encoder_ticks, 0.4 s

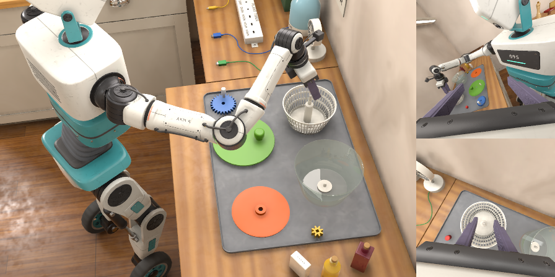R joints 77 61 -52 81 -114 97 32, 573 -482 1072, 35 -12 -93, -34 -94 0, 47. L joints 86 38 -45 93 -38 91 -64, 349 53 1299, -40 -80 -44, -75 56 -34, 128. Torso joints 390. Base. Camera -345 -1171 2299, 36 49 -79, 76 -65 -6
2921,2741,1459,2971,753,3147,2408,47,3026,2483,1540,3104,1614,3082,1324,128,390,0,0,2048

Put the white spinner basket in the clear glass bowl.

2920,2736,1458,2968,753,3142,2401,60,3026,2483,1540,3104,1614,3081,1323,128,390,0,0,2048
